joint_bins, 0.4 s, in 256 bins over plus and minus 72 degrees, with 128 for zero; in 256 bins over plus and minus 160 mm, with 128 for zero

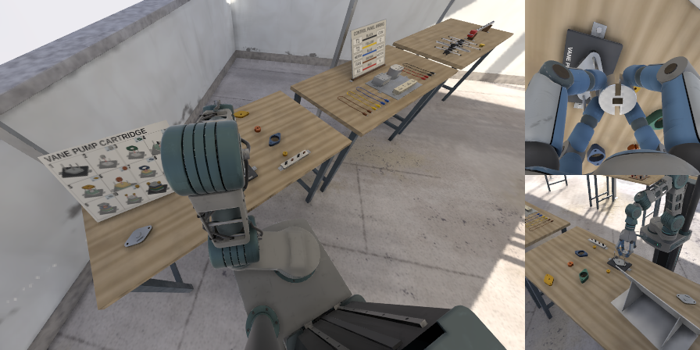R joints -64 80 3 123 -8 43 5, 481 88 138, 22 4 -97, 94 -27 20, 33, tips 0 -22 157, 29 0 157, 0 30 158, -23 0 157. Torso joints 578. Base. Camera 5 134 718, 51 -23 -83, -41 -91 0

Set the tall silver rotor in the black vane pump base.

140 118 144 112 139 144 143 30 129 127 129 128 128 127 128 128 128 127 128 128 128 128 128 128
